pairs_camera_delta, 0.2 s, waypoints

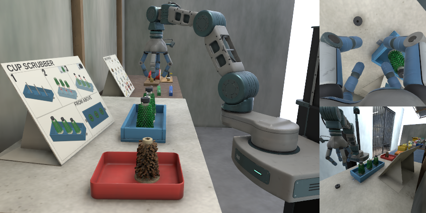R -21 -155 1279, -3 97 23, -15 23 -96, 62, tips 0 -40 158, 40 0 157, 0 40 158, -40 0 158. Base. Camera 329, 2 -97 -23

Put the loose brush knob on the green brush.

position x=+1 y=+1 z=+32 rotation rx=+0.1 ry=-4.4 rz=-1.0 grip=+1 index index_x=+0 index_y=+0 index_z=+0 middle middle_x=+0 middle_y=+0 middle_z=+0 ring ring_x=+0 ring_y=+0 ring_z=+0 | base forward=+0 left=+0 turn_left=+0.0
